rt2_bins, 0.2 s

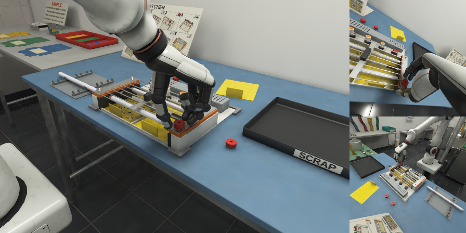R 451 -169 87, -1 1 -100, 95 -32 -1, 35, tips 21 38 176, 34 95 178, 9 95 178, -14 57 94, -30 55 85. Base. Camera 69 -472 380, 67 55 -50, 64 -77 1

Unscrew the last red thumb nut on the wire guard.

0 128 128 128 127 127 107 189 128 128 128 128 128 128 128 128 128 128 128 128 128 128 128 128 128 128
